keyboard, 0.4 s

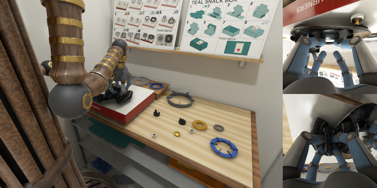R -142 402 793, -11 98 18, -43 -21 88, 16, tips 0 -21 176, 18 -2 175, -3 15 174, -21 -4 177. L -291 395 834, 67 61 43, -75 56 36, 39, tips 0 29 178, 30 -1 179, 0 -30 179, -29 0 179. Base. Camera 1362, -1 47 88, 100 1 0

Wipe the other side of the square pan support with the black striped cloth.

R> d18 r15 w36 k5 l1 x15 L> z9 index -1 0 0
